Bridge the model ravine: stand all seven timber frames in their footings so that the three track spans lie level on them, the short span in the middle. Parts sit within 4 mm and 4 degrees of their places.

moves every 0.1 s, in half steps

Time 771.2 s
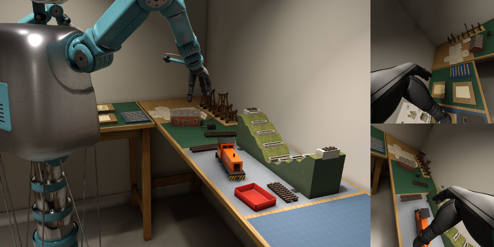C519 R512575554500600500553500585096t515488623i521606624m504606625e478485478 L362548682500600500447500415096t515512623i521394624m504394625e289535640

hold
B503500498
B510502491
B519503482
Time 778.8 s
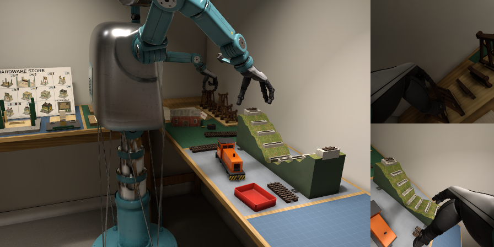C519 R561575539500600500594500534096t515488623i521606624m504606625e488485500 L539616770500600500407500464038t515490625i515418625m506456574e451558735

Li500504500
Lt501492500i501509500m500500497
Lt501487499i501514499
L500498500i501512499m500500497
L500484500t501485498i501513498m500500497
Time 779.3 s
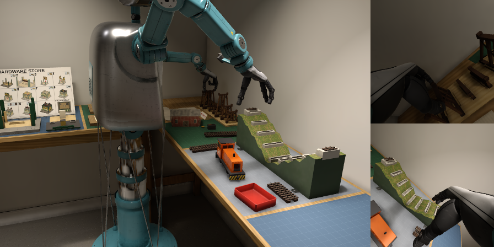C519 R561575539500600500594500534096t515488623i521606624m504606625e488485500 L539616770500600500407500464036t515489625i515419626m506456571e451558735

L500466500500498500500m500500497
L500440500500486500500t501486499i501514498m500500497
L500420500500472500500m500500497
L500408500500464500500
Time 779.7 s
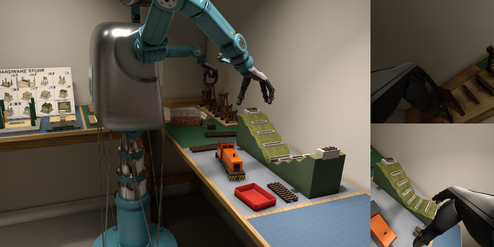C519 R561575539500600500594500534096t515488623i521606624m504606625e488485500 L539602770500600500413500451036t515489624i515419625m506456567e449554737

L500406500500462500500t500486499m500500497
L498404498500462500500e509464507
L496404498500462500500e511460505
L492404497500462500500m500499498
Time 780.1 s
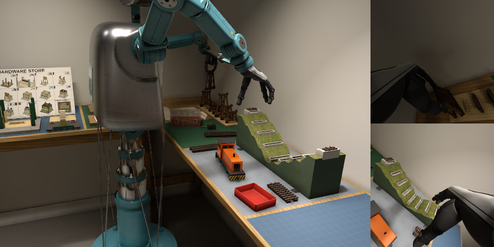C519 R561574539500600500594500534096t515488623i521606624m504606625e488485500 L539582769500600500430500429036t515489624i515419625m506456564e450547739

L488406497500462500500
L485408492500462502500
L479410487500462502500
L477424475500466500500
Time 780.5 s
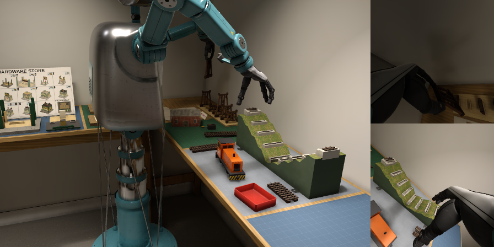C519 R561575539500600500594500534096t515488623i521606624m504606625e488485500 L535563767500600500452500412037t515489624i515419625m506455563e454540738

L474444467500470500500
L480472469500480502500
L489490476500488502500
L498502486
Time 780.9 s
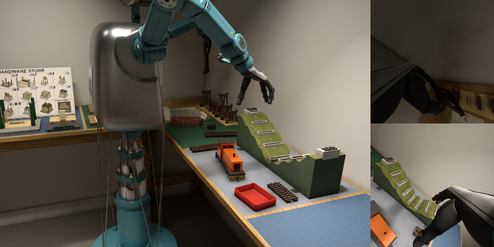C519 R561575539500600500594500534096t515488623i521606624m504606625e488485500 L531557761500600500464500407037t515489624i515419625m506455563e455538738

L501502494500498500500
hold
hold
hold
B499496495
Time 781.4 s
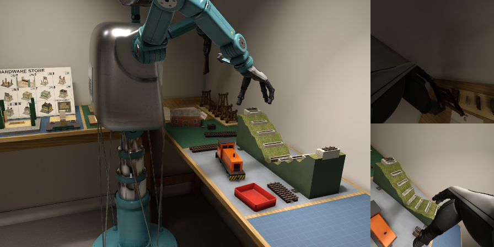C519 R561574539500600500594500534096t515488623i521606624m504606625e488485500 L532557761500600500465500407037t515489624i515419625m506455563e455538738

B498488485
B496480473
B494472463
B493465453
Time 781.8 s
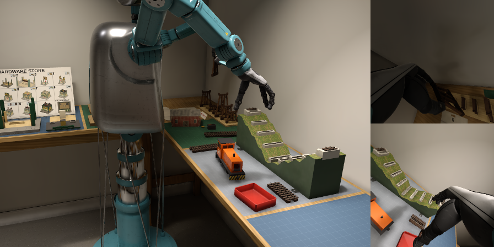C519 R557574522500600500596500527096t515488623i521606624m504606625e481485488 L544558746500600500458500409037t515489624i515419625m506455563e466538729

B491458445
B489453437
B488449431
B487446427
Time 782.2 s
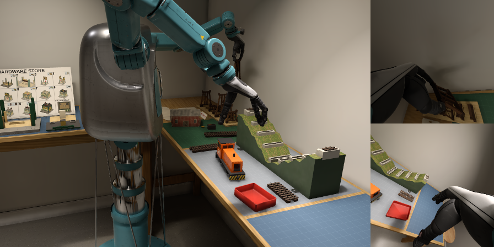C519 R538575475500600500600500506096t515488623i521606624m504606625e460485462 L573557696500600500439500421037t515489624i515419625m506455563e490538700

B487443424
B486442422
B486442422
B486444424
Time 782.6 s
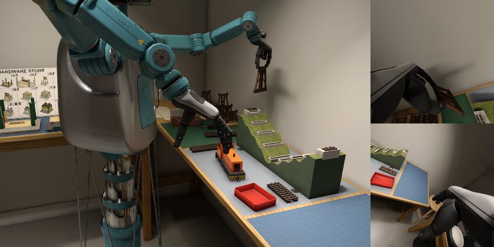C519 R510575434500600500599500485096t515488623i521606624m504606625e426485434 L590557643500600500424500435037t515489624i515419625m506455563e512538659

B487446427
B488450432
B490454438
B491459446
